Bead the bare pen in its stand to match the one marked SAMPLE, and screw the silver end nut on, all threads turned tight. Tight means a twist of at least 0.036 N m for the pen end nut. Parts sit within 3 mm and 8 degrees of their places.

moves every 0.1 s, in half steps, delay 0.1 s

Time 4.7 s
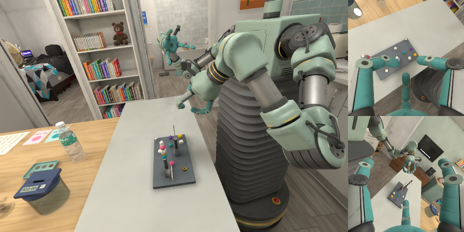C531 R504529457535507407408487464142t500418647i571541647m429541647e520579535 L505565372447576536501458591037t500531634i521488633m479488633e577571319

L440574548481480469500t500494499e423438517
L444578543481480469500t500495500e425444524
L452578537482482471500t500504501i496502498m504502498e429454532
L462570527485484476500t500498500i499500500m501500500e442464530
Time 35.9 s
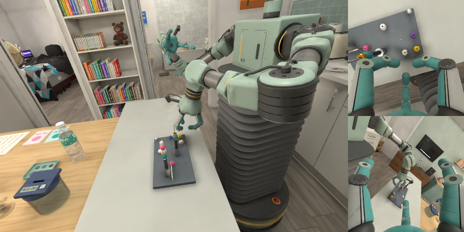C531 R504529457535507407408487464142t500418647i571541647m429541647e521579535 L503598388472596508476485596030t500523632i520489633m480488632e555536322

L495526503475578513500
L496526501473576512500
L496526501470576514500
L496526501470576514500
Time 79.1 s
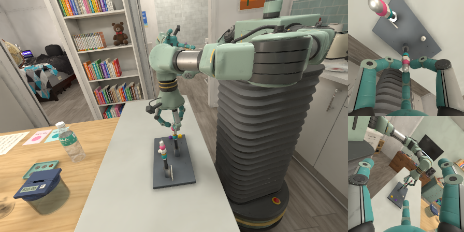C531 R504529457535507407408487464142t500418647i571541647m429541647e521579535 L494584370500600500400500507019t500517633i515491632m485491632e550521327

L502498501500360500500e495532503
L502498501500360500500
L504498501500358500500
L502498501500358500500
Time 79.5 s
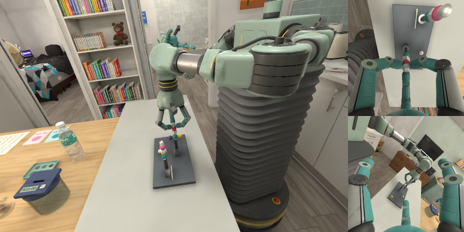C531 R504529457535507407408487464142t500418647i571541647m429541647e520579535 L494583370500600500428500431019t500517633i515491632m485491632e549525326

L502498501500358500500
L502498501500358500500
L503496499500358500500
L503498499500360500500
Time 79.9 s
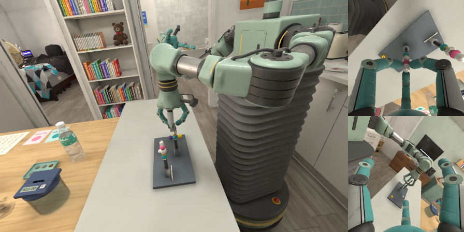C531 R504529457535507407408487464142t500418647i571541647m429541647e520579535 L494583370500600500504500400019t500517633i515491632m485491632e549530327

L503498499500360500500e495540509
L504498501500366500500t500496500i497502500m503502500
L504498501500404500500t500495500i496502500m504502500
L504498501500448500500t500495500i496502500m504502500
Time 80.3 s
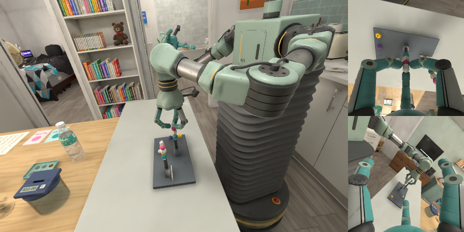C531 R504529457535507407408487464142t500418647i571541647m429541647e521579535 L494583370500600500577500436018t500517633i514492632m485491632e549536327

L502498501500484500500t500495500i496502500m504502500
L502498501500506500500t500500499i500501500m500501500
L503498499500550500500t500499498i497502498m503502498
L503498499500594500500t500497496i494504495m506504495
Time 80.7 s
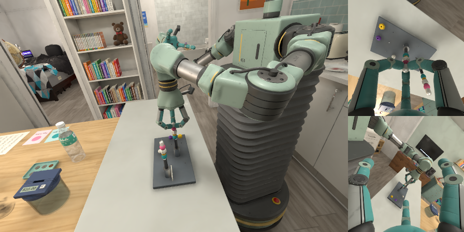C531 R504529457535507407408487464142t500418647i571541647m429541647e521579535 L494583370500600500589500454011t500512633i512493633m488493633e548538328

L503498499500626500500t500495497i493504495m507504495
L502498501500638500500t500495497
L502498501500640500500m506503496
L503498499500642500500
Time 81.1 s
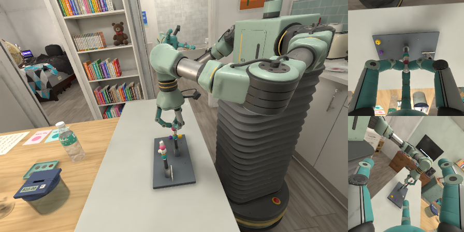C531 R504529457535507407408487464142t500418647i571541647m429541647e521579535 L494584370500600500544500410009t500513632i510494632m489494632e549533327

L503498499500642500500
L503498499500642500500i495504496
L504498501500642500500
L504498501500642500500
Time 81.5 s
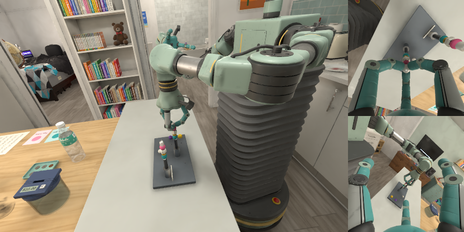C531 R504529457535507407408487464142t500418647i571541647m429541647e521579535 L494584370500600500462500408009t500512632i510494632m489494632e549528327

L502496501500642500500
L503498499500642500500
L503496499502642501500
L503498499502642501500
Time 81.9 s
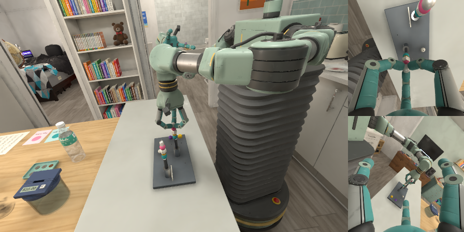C531 R504529457535507407408487464142t500418647i571541647m429541647e521579535 L494584370500600500405500468009t500512632i510494631m489494631e549522327

L503498499500642500500
L502496501500640500500
L504496501500640500500
L502496501500642500500
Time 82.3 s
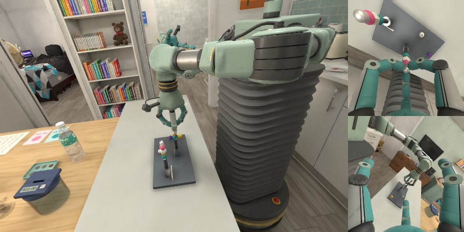C531 R504529457535507407408487464142t500418647i571541647m429541647e521579535 L494584370500600500413500549009t500512632i510494631m489494631e549518327

L503498499500642500500
L502496501500642500500
L502496501502642501500
L504496501502642501500
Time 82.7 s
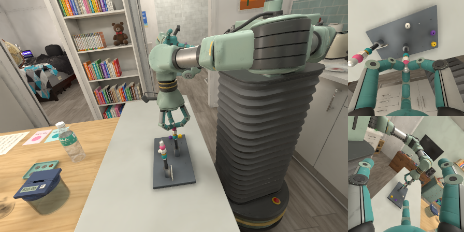C531 R504529457535507407408487464142t500418647i571541647m429541647e521579535 L494584370500600500479500598009t500512632i510494631m489494631e549514328

L503498499502642501500
L504498499500642500500
L502496501500642500500
L502496501499642502500
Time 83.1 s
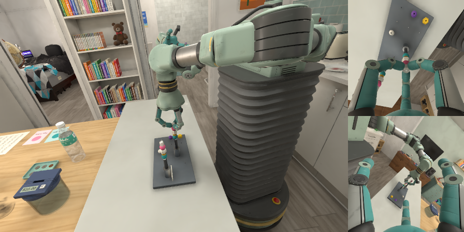C531 R504529457535507407408487464142t500418647i571541647m429541647e521579535 L494584370501600500560499580009t500512632i510494631m489494631e549511328

L502498501500642500500
L504496499500634500500
L503496499500594500500
L503496499500550500500
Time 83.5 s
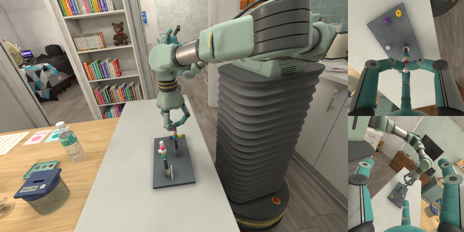C531 R504529457535507407408487464142t500418647i571541647m429541647e521579535 L494584370500600500600500509009t500512632i510494631m489494631e549508329

L502498501
Lt500497498i498503498m503503498
hold
hold
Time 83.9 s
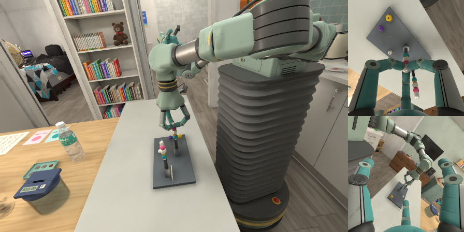C531 R504529457535507407408487464142t500418647i571541647m429541647e521579535 L494584370500600500599499487009t500512632i510494632m489494632e549508330

hold
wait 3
Lt500498499i498501499m502501499
L502498501500502500500t500500501i499500500m501500500
Lt500502500i501499500m499499500
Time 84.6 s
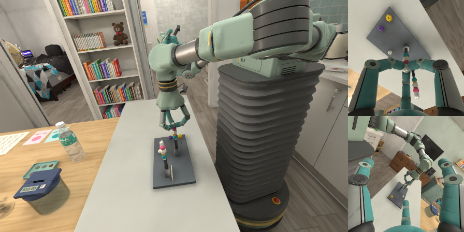C531 R504529457535507407408487464142t500418647i571541647m429541647e521579535 L494584370501600500599499487010t500513632i511494632m488494632e549508330

L502498501500492500500t500503500i503499500m498499500
L504498499500452500500t500503499m497499499
L504498499500406500500m498499500
L504498499500374500500i501499500e497524495
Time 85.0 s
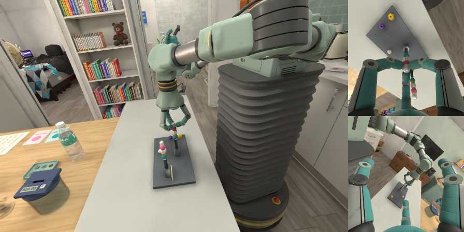C531 R504529457535507407408487464142t500418647i571541647m429541647e521579535 L494584370501600500600499502015t500516632i513493632m486493632e549508330

L502498501499362502500t500501500i501499500
L502498501499358502500
L503498499499358502500m499499501
L503496499500358500500
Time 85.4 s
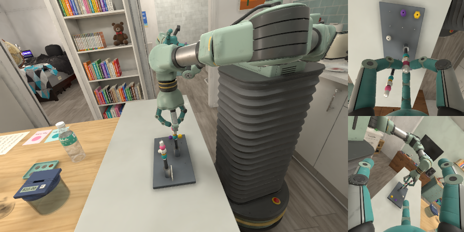C531 R504529457535507407408487464142t500418647i571541647m429541647e521579535 L494584371500600500567500574017t500517632i514492632m485492632e549511329

L503496499500358500500
L502498501500358500500
L502498501500358500500i501499501
L503498499499358502500
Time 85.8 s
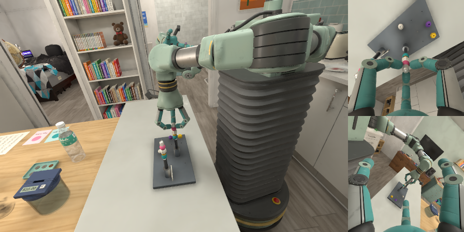C531 R504529457535507407408487464142t500418647i571541647m429541647e521579535 L494584370501600500489500599018t500517632i515492632m485492633e549514328

L504498499499358502500
L504496499499358502500
L504496501500358500500
L502498501500358500500
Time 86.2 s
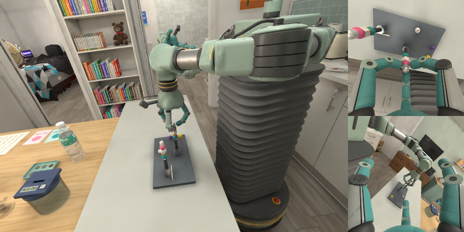C531 R504529457535507407408487464142t500418647i571541647m429541647e521579535 L494584370500600500418500558019t500517632i515491633m485491633e549518327

L502498501500358500500
L502498501500358500500
L503496499500358500500
L503498499500358500500
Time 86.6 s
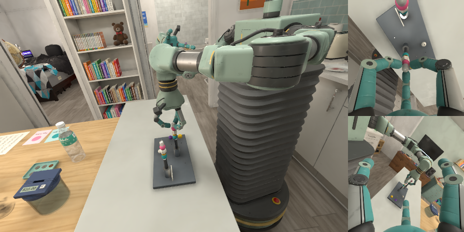C531 R504529457535507407408487464142t500418647i571541647m429541647e521579535 L494584371500600500403500477019t500517632i515491633m485491633e549521327

L503498499500360500500
L504498501500360500500
L502496501500358500500
Re497498497 L502498501500358500500e494538504
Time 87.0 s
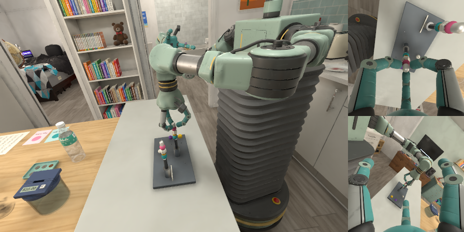C531 R504529457535507407408487464142t500418647i571541647m429541647e521579535 L494584370500600500453500412019t500517632i515491633m485491633e549526326

L502498501500358500500
L504498499500358500500
L503498499500358500500
L503498499500358500500
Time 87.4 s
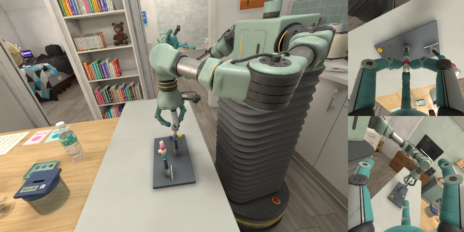C531 R504529457535507407408487464142t500418647i571541647m429541647e521579535 L494583370500600500535500406019t500517632i515491633m485491633e549532327

L502498501500366500500t500496501i496502500m504502500
L504498501500404500500i495503500
L504498501500450500500t500495501m505502500
L502496501t500495500i495503500m505503500
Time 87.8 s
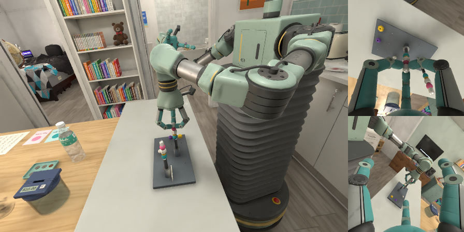C531 R504529457535507407408487464142t500418647i571541647m429541647e521579535 L494584370500600500588500452012t500514633i512493633m488493633e548537328

L502496501500506500500t500500499i498501499m501501499
L502498501500548500500t500498497i495503496m504503496
L503500499500594500500t500496496i493504494m507504494
L503498499500626500500t500495496i493504494m508504494
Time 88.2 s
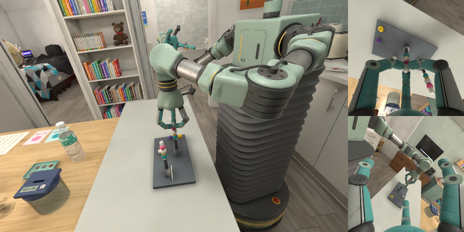C531 R504529457535507407408487464142t500418647i571541647m429541647e521579535 L494584371500600500581500442010t500513633i511494633m488494633e548537328

L503498499500638500500m507503495
L502498501499642502500
L502498501500642500500
L504498501500642500500t500496498i494503496
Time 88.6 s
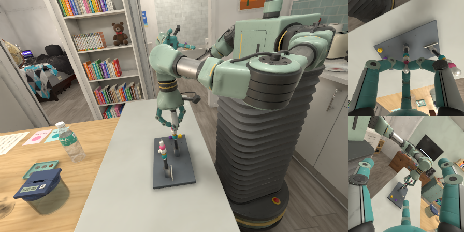C531 R504529457535507407408487464142t500418647i571541647m429541647e521579535 L494584370500600500514500401008t500513632i510494632m489494632e549531327

L503496499500642500500
L503496499500642500500
L503496499500642500500
L504496501500642500500
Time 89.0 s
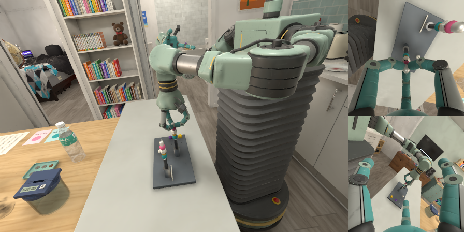C531 R504529457535507407408487464142t500418647i571541647m429541647e521579535 L494584370500600499435500424009t500513632i510494632m489494632e549526327

L504496501502642501500
L504498501502642501500
L503498499500640500500e496486505
L503498499500640500500
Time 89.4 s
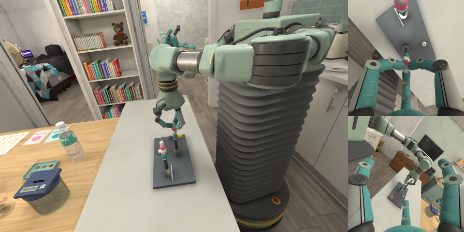C531 R504529457535507407408487464142t500418647i571541647m429541647e521579535 L494584370500600500400500499009t500513632i510494632m489494632e549521327

L502496501500642500500
L502496501500642500500
L502496501500642500500
L502496501500642500500
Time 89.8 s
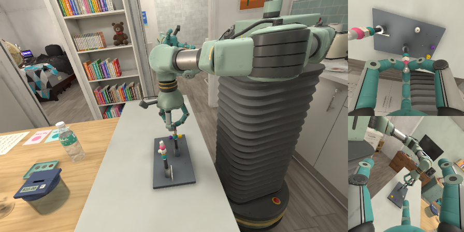C531 R504529457535507407408487464142t500418647i571541647m429541647e521579535 L494584370500600500433500574009t500513632i510494632m489494632e549518327

L503496499502642501500
L504496499502642501500
L503498499500642500500
L502498501500642500500
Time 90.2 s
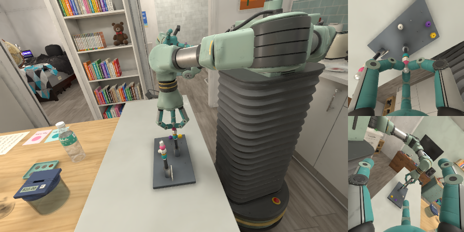C531 R504529457535507407408487464142t500418647i571541647m429541647e521579535 L494584370500600500511500599009t500513632i510494632m489494632e549514328

L502498501500642500500
L502498501500642500500
L503498499500642500500
L503496499500642500500
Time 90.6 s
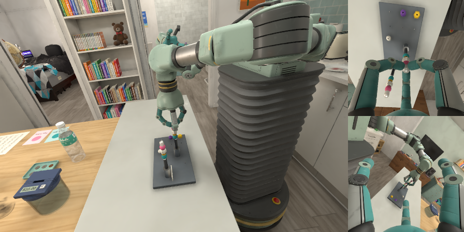C531 R504529457535507407408487464142t500418647i571541647m429541647e521579535 L494584370500600500582500557009t500513632i510494632m489494632e549511329

L504496499500634500500
L502496501500594500500
L504498501500550500500
L502498501
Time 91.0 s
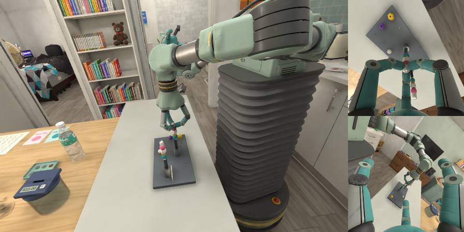C531 R504529457535507407408487464142t500418647i571541647m429541647e521579535 L494584370500600500600500491009t500513632i510494632m489494632e549508330

hold
hold
Lt500497498i496503497m505502497
L504496501500502500500t500499499i498501499m502501499
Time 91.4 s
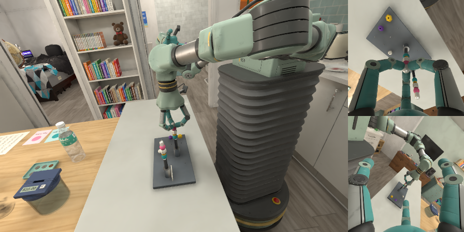C531 R504529457535507407408487464142t500418647i571541647m429541647e521579535 L494584370501600500599499487009t500513632i510494632m489494632e549508330

Lt500501500i501500500m499500500
L504496501500492500500t500502500i502499500m498499500
L503498499500450500500t500503500i503498500m497498500
L503498499500406500500
